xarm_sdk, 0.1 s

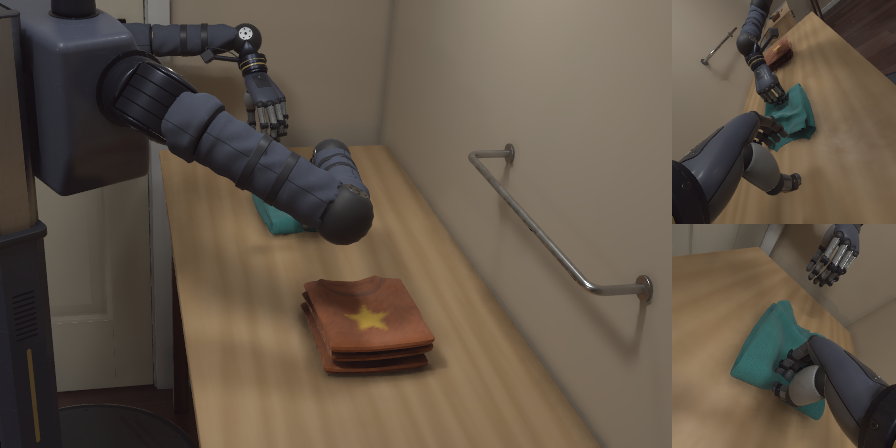R 473 -122 21, 2 5 -100, 46 89 6, 9, tips 15 32 125, 21 56 126, 4 57 125, -13 58 122, -28 58 110. L 544 129 109, -1 -9 -100, 23 97 -9, 60, tips 15 -9 124, 21 -84 125, 4 -84 125, -12 -85 122, -28 -87 109. Camera -617 -1355 864, 62 64 -46, 75 -66 7
right.set_servo_cartesian([473.3, -121.6, 20.5, 176.8, -0.1, 152.7])
right.set_gripper_position(82)
right.move_thumb(14.9, 32.3, 124.6)
right.move_index(21.4, 56.2, 126.0)
right.move_middle(4.0, 57.1, 125.4)
right.move_ring(-12.7, 57.8, 121.7)
right.move_little(-27.9, 57.5, 109.7)
left.set_servo_cartesian([544.0, 128.6, 108.6, -174.6, 0.4, 166.8])
left.set_gripper_position(533)
left.move_thumb(14.8, -9.2, 124.1)
left.move_index(21.2, -84.3, 125.1)
left.move_middle(4.0, -84.4, 125.1)
left.move_ring(-12.5, -84.7, 121.6)
left.move_little(-27.7, -87.1, 109.5)

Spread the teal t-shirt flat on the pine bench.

right.set_servo_cartesian([473.2, -120.8, 16.4, 177.3, -0.3, 152.6])
right.set_gripper_position(0)
right.move_thumb(14.8, 37.2, 124.8)
right.move_index(21.3, 49.6, 125.3)
right.move_middle(4.0, 52.1, 125.4)
right.move_ring(-12.7, 52.7, 121.7)
right.move_little(-27.9, 51.6, 108.7)
left.set_servo_cartesian([544.2, 128.1, 108.6, -174.6, 0.3, 166.8])
left.set_gripper_position(528)
left.move_thumb(14.8, -9.3, 124.1)
left.move_index(21.2, -84.5, 124.9)
left.move_middle(4.1, -84.3, 125.0)
left.move_ring(-12.4, -84.6, 121.4)
left.move_little(-27.0, -87.0, 109.6)
